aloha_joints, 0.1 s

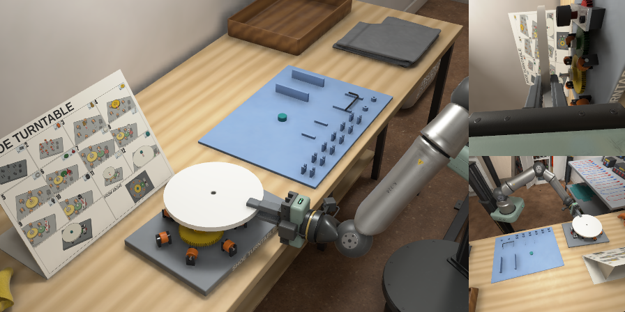R joints -32 64 -25 82 -87 64 56, 737 -16 105, 56 -83 -1, -1 1 -100, 12. Torso joints 466. Base. Camera 1254 827 1003, -39 -69 -61, -87 50 -1
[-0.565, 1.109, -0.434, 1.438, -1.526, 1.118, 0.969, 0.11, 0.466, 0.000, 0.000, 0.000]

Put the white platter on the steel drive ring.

[-0.535, 1.188, -0.432, 1.304, -1.532, 1.106, 0.929, 0.00, 0.466, 0.000, 0.000, 0.000]
